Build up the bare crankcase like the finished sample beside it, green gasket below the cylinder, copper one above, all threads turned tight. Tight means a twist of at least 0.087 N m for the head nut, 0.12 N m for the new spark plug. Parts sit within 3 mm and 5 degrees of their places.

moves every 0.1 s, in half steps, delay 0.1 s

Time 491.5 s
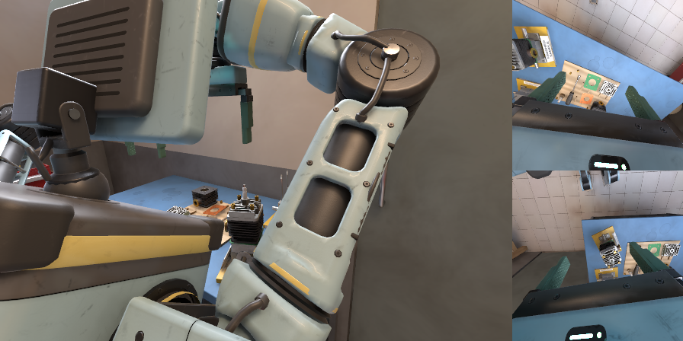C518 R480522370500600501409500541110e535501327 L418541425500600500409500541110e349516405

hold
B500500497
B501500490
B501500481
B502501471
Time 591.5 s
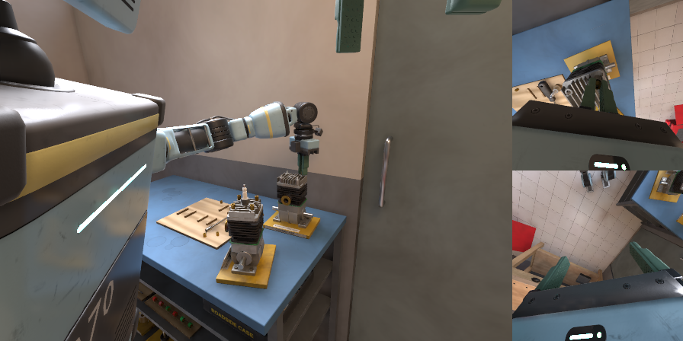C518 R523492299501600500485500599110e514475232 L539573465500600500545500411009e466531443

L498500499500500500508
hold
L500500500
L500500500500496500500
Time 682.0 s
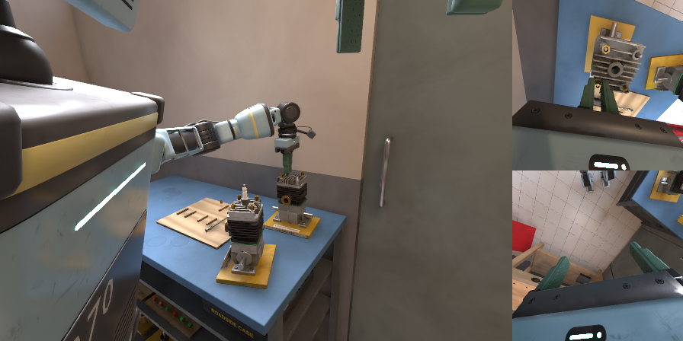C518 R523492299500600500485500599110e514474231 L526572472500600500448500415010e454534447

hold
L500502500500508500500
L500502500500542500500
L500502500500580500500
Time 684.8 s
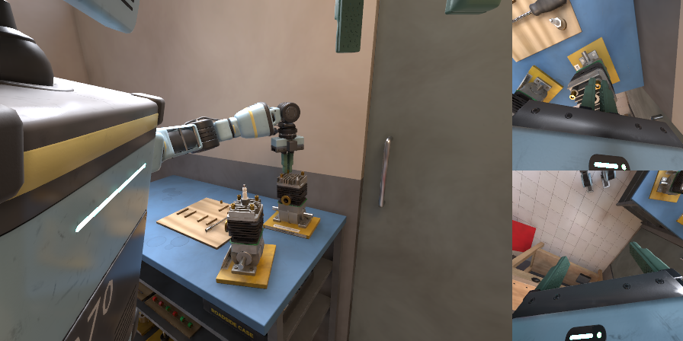C518 R523492299501600500485500599110e514474232 L525572472500600501594500533009e454532447

L503500499500512500500
L503500499500508500500
L503500499498504499500
L503500499498504499500
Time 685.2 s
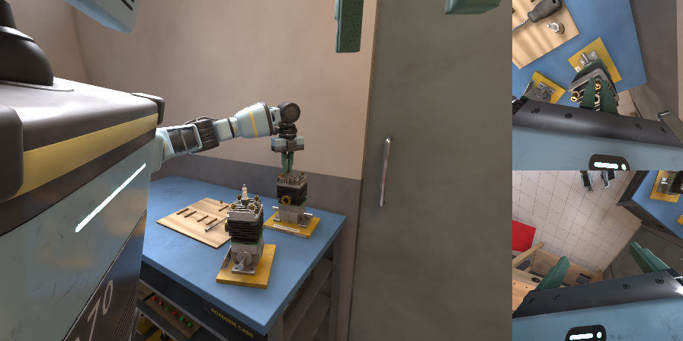C518 R523492299501600500485500599110e514474232 L525572472500600500596500527009e454532447

L503500499500506500500
L503500499500506500500
L503500499500506500500
hold
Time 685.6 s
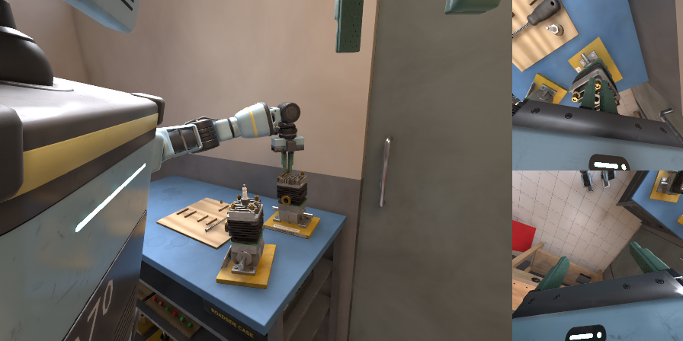C518 R523492299501600500485500599110e514474232 L525572472499600500597501522009e454532447

L503500499501504498500
L503500499501506498500
L501500498498506499500
L501500498498506499500
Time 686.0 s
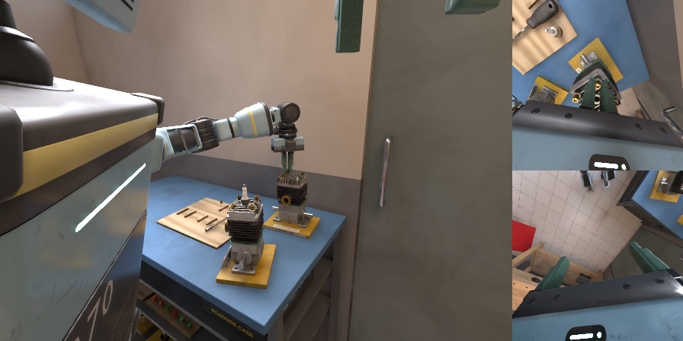C518 R523492299501600500485500599110e514474232 L525572472500600501598500519009e454532447

L503500499500506500500
L503500499500506500500
hold
L501500498500504500500
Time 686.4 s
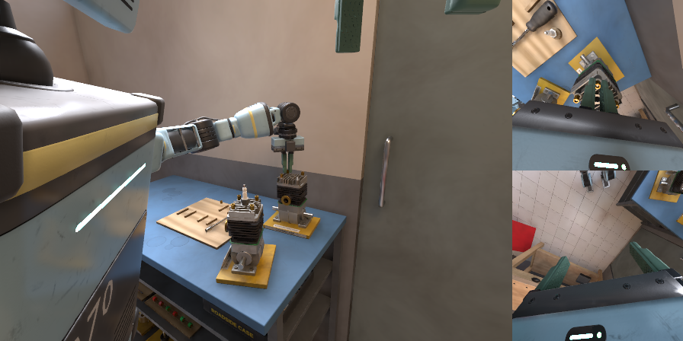C518 R523492299501600500485500599110e514474232 L525572472500600501599500515009e454532447

L501500498500506500500
L501500498500506500500
L503500499498506499500
L500500500500500500500
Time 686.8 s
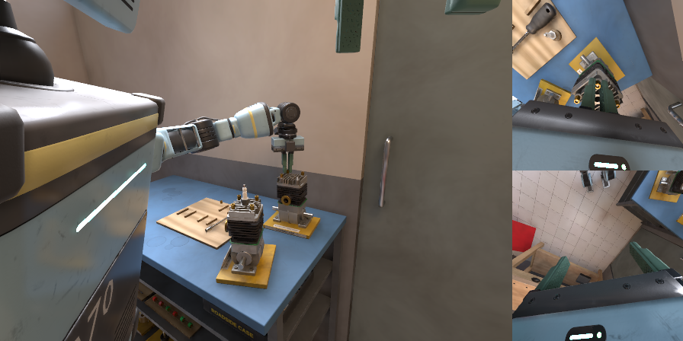C518 R523492299501600500485500599110e514474232 L525572472500600500599500512010e454532447

hold
hold
hold
hold
L500500500500500500512
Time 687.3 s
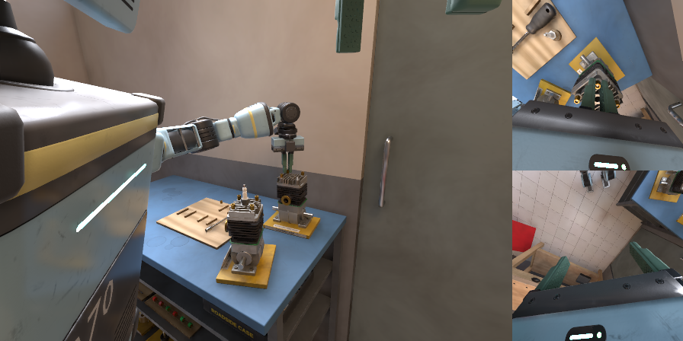C518 R523492299501600500485500599110e514474232 L525572472500600501599500513009e454532447

hold
hold
L500500500
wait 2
L499476502500498500500
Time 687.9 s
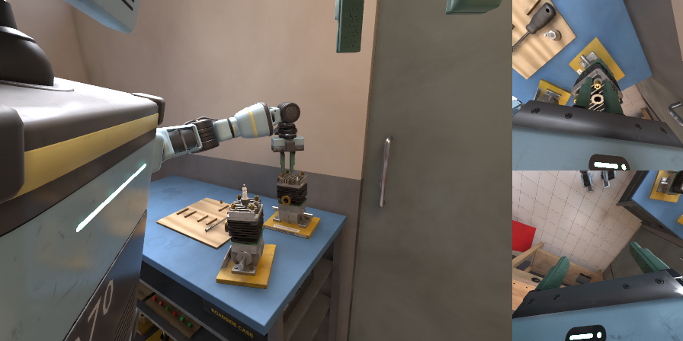C518 R523492299501600500485500599110e514474232 L525572472500600501599500513021e454532447

L493454505500494500503
L464450518500472500500
L432462537500450500500
L411492550500434500500
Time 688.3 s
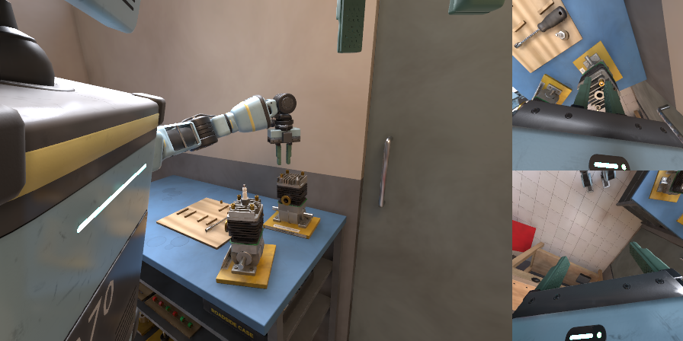C518 R523492299500600500485500599110e514474232 L518563477500600501595500532024e449529449

L402522557500426500500
L402540557500426500500
L403548555500428500500
L406552554501430498500
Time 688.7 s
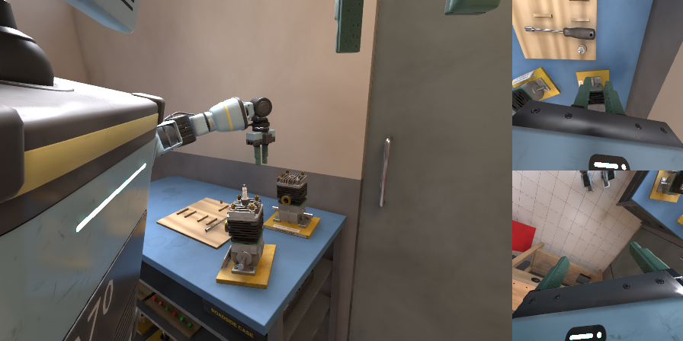C518 R523492299500600500485500599110e514475232 L497570489499600500563500577024e430527451

L406556554501430498500
L409558554500430500500
L410558552500432500500
L410560552500432500500
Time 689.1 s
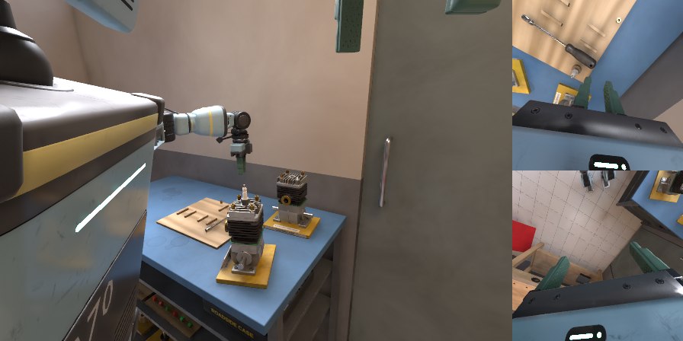C518 R523492299500600500485500599110e514475232 L476583500500600500515500599024e418522450

L410562552500434500500
L416564549500438500500
L424566544502442501500
L445566531502458501500
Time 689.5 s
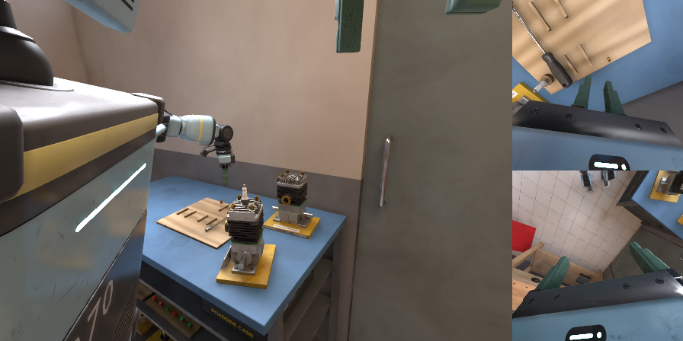C518 R523492299501600500485500599110e514475232 L458597511500600500468500595024e415522449

L468562519501476498500
L488550509
L496536502502498501500
L500520500
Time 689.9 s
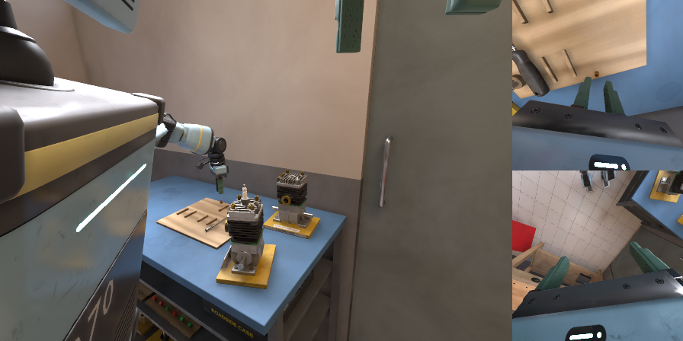C518 R523492299500600500485500599110e514475232 L453609513500600500457500590024e418525450

hold
hold
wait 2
L503514499498502499500
L504528498498504499500
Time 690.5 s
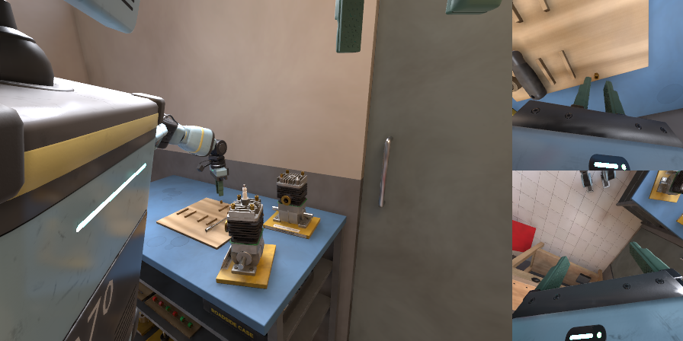C518 R523492299501600500485500599110e514474232 L453610513500600501457499590024e419526450

L504536498500504500500
L503538499
L500532500500502500500
L500522500
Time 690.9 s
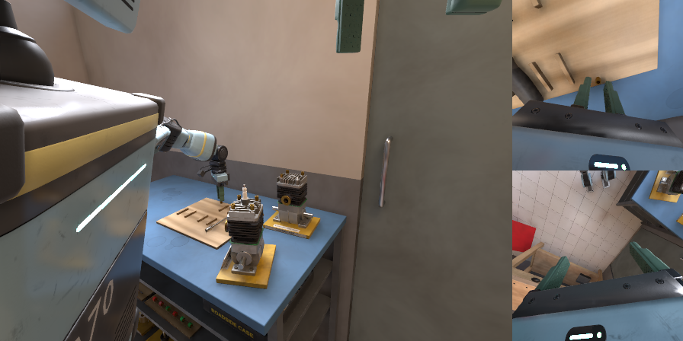C518 R523492299500600500485500599110e514475232 L454618513500600500459500591024e423530450

L500510500
hold
L500500500
hold
L500500500500500500476
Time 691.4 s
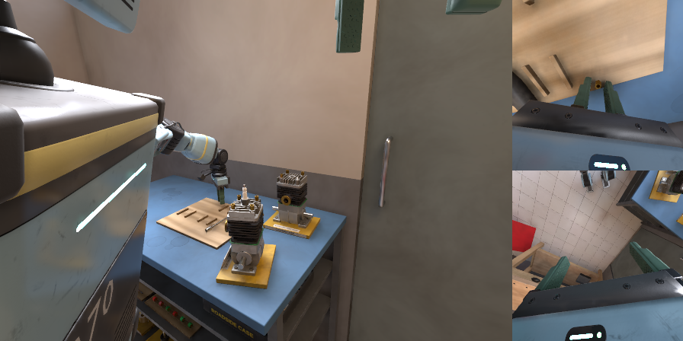C518 R523492299501600500485500599110e514474232 L454620513500600500460500592024e423530450

hold
hold
hold
hold
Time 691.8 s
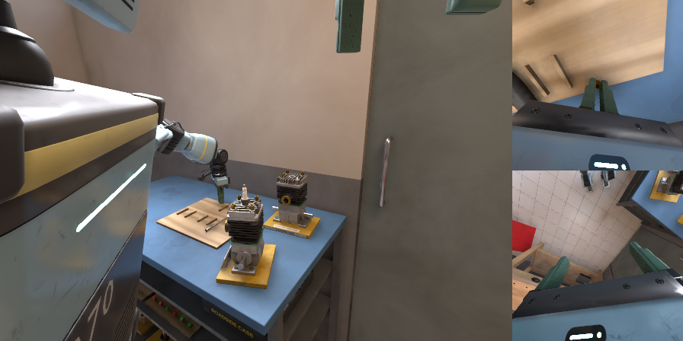C518 R523492299500600500485500599110e514474232 L454620513500600500460500592009e423530450

hold
L500476500
L500448500
L502420497500496500500
L509400492500492500500e459466495
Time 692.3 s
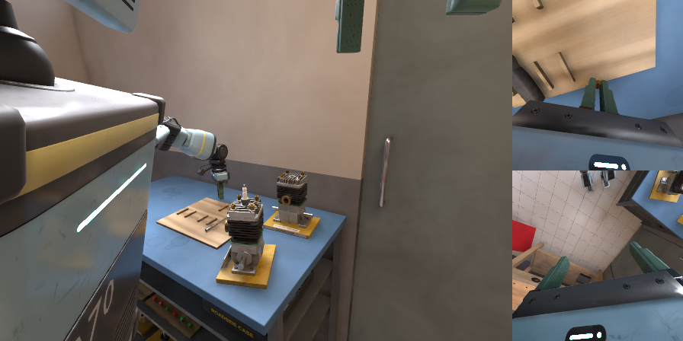C518 R523492299500600500485500599110e514474232 L454609513500600500459500591009e419525450

L519390483500482500500e458470492
L534392473498470499500
L550400462498458499500
L563412451499446502500
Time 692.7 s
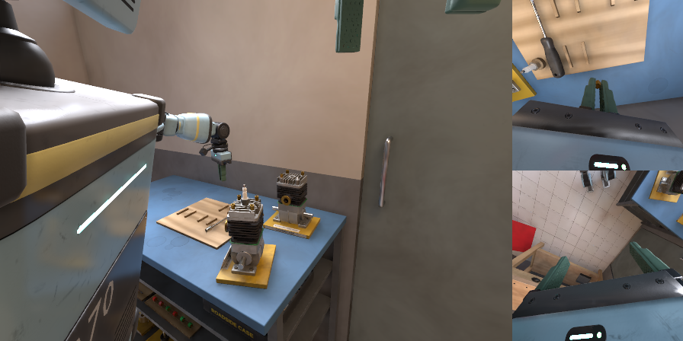C518 R523492299501600500485500599110e514475232 L461586507500600500441500580009e412519448

L577426443499436502500
L585438436500430500500
L588450431500424500500
L589458429500420500500
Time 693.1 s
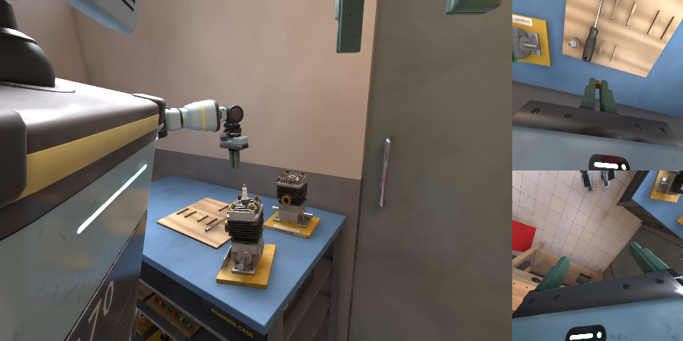C518 R523492299500600500485500599110e514475232 L479571494499600501409499540009e416520449

L594466430498418499500
L595472428501418498500
L595476428501418498500
L595476428500416500500e577524498
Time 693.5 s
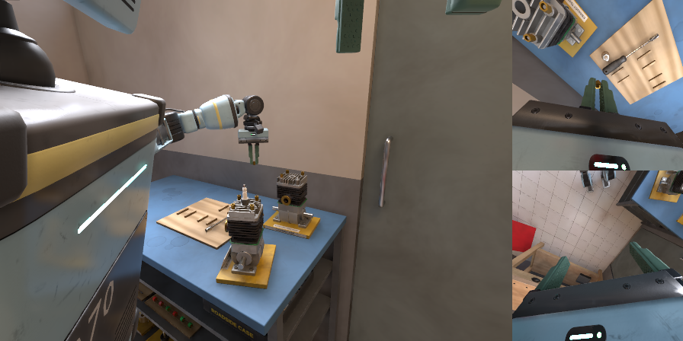C518 R523492299501600500485500599110e514475232 L500564478500600501402500480009e429526451

L595478428500416500500
L594480430501418498500
L585488434500424500500
L576492440500430500500
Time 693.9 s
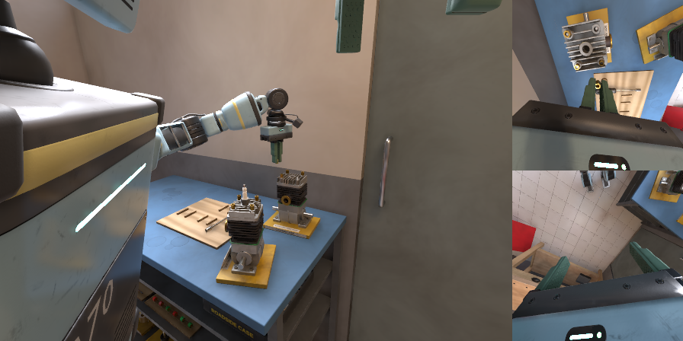C518 R523492299500600500485500599110e514475232 L520560463500600500431500428009e448530449

L567500449501440498500
L556508459501450498500
L536522474500468500500
L514536487500486500500
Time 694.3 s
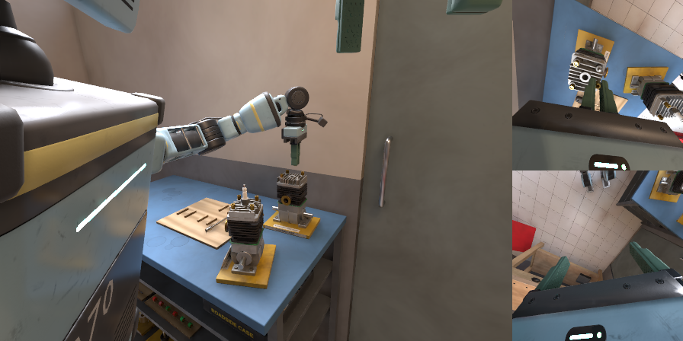C518 R523492299501600500485500599110e514474232 L532562454500600500461500408009e460533445

L504534498
L500522500
L500512500
hold
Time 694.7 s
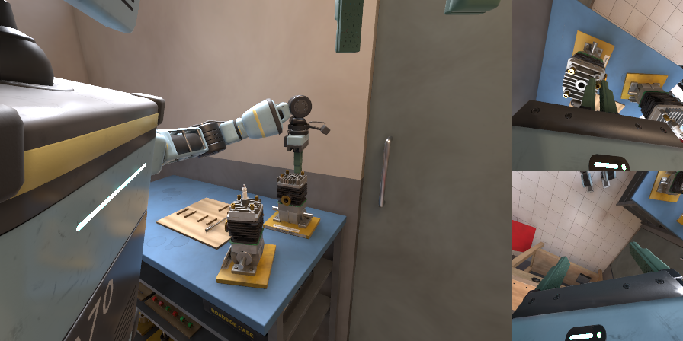C518 R523492299501600500485500599110e514474232 L532567454500600500463500407009e459535445

hold
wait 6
L499502502
L497506501
L498508499
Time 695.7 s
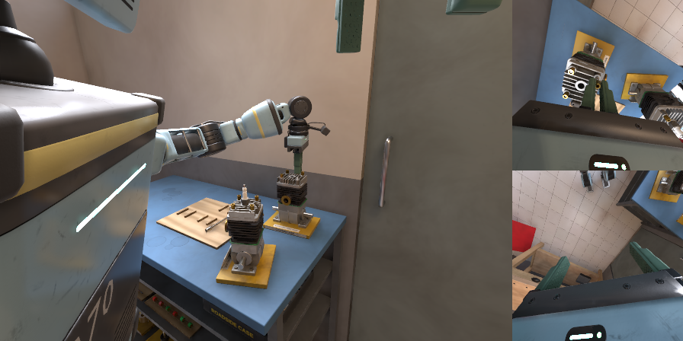C518 R523492299500600500485500599110e514474232 L532568454500600500463500407009e458535445

L498508499
L499510502
L499510502
L500508500
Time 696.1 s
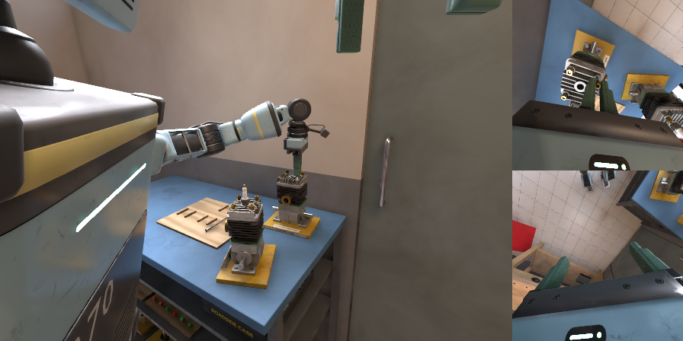C518 R523492299500600500485500599110e514474232 L532570454500600500463500407009e458536446

L500508500
L500510500
L500510500
L500506500
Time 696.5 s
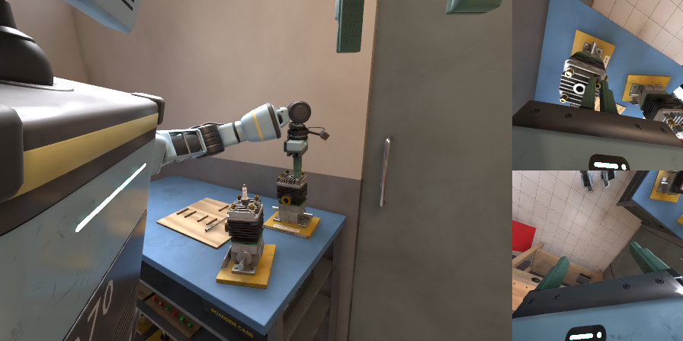C518 R523492299500600500485500599110e514474232 L532571454500600500463500407010e458536446

hold
hold
L500504500498546499500
L500504500498590499500e496492502
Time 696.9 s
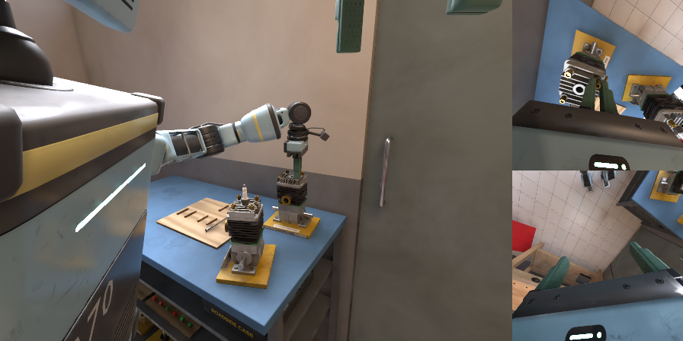C518 R523492299500600500485500599110e514474232 L532571454500600500451500413009e457536446

L500504500500606500500
L500504500499610502500
L500504500499610502500
L498504499500610500500
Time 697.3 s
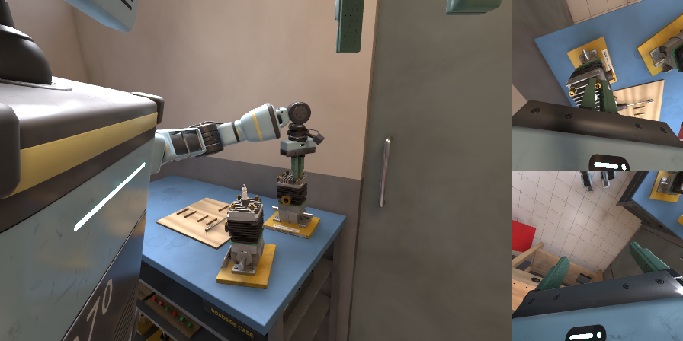C518 R523492299500600500485500599110e514474232 L532572454500600500403500476009e457535446

L498504499500610500500
L498504499499610502500
L498504499499610502500e499492502
L498504499499610502500
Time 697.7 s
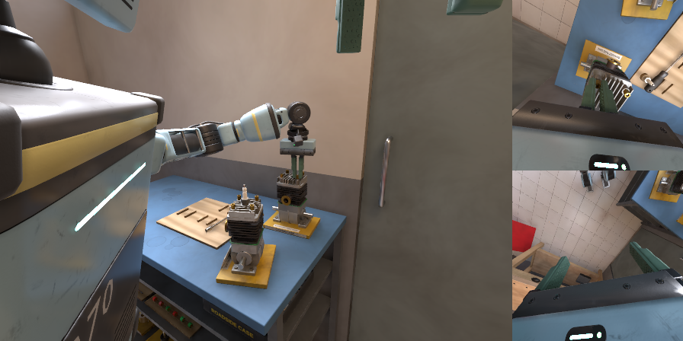C518 R523492299500600500485500599110e514474232 L532572454501600500416501554009e457534446

L497504501499610502500
L497504501499610502500
L497504501501608503500
L497504501501608503500
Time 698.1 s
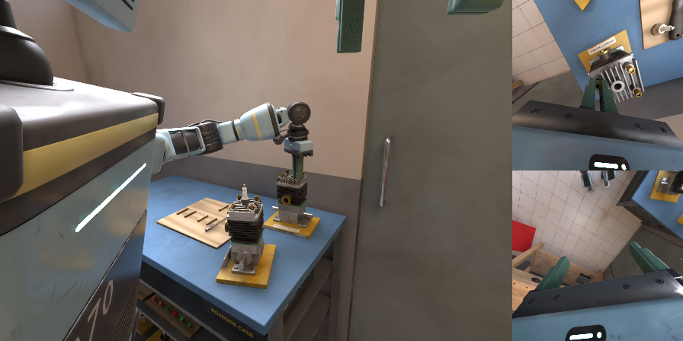C518 R523492299500600500485500599110e514474232 L532572454501600500482500598009e457534446

L497504501499610502500
L497504501499610502500e496492502
L497504501500608500500
L497504501500610500500
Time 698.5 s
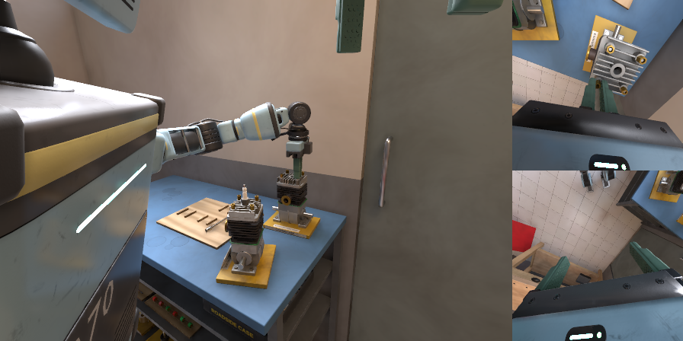C518 R523492299500600500485500599110e514475232 L532572454501600500559500581009e456533447

L497504501499610502500
L497504501499610502500
L497504501500610500500
L499504502502610501500
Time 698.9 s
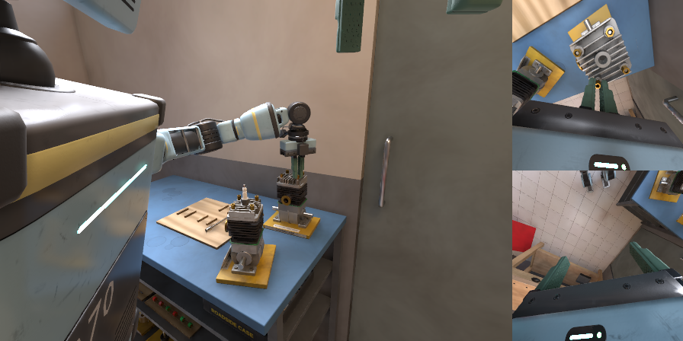C518 R523492299501600500485500599110e514475232 L532572453501600500599499511009e456533446

L499504502501610503500e498494499
L499504502499608502500
L499504502499608502500
L499504502500608500500
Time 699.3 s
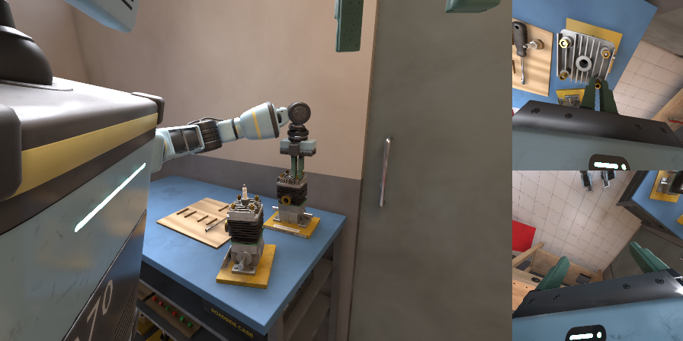C518 R523492299500600500485500599110e514474232 L532572454500600500576500435009e456532446

L499504502500608500500
L499504502500602500500
L499504502500564500500
hold
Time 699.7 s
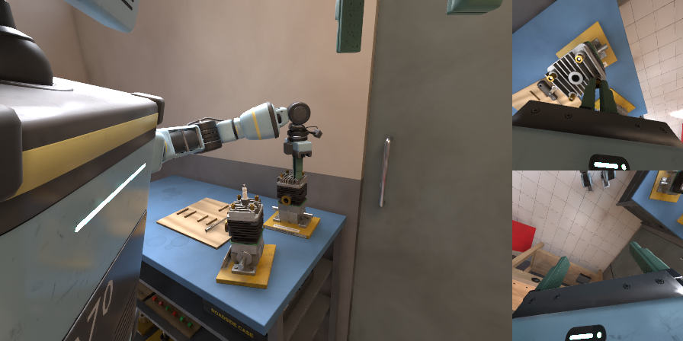C518 R523492299500600500485500599110e514474232 L532572454501600500518500402009e456532446

L499504502499504502500
hold
hold
L500500500500500500500
hold
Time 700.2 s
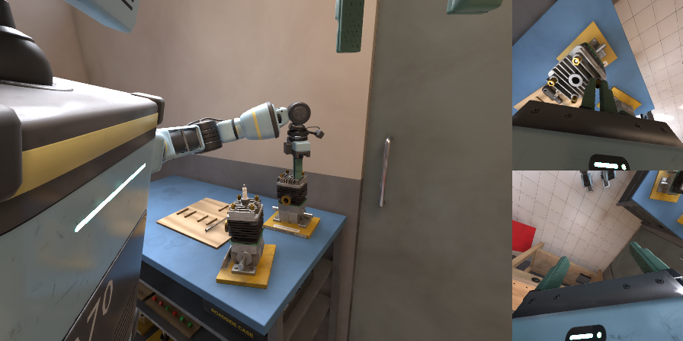C518 R523492299500600500485500599110e514474232 L532572454500600500516500401009e456532446

hold
hold
L499500502500500500510
L499500502500500500508
L500500500500496500500
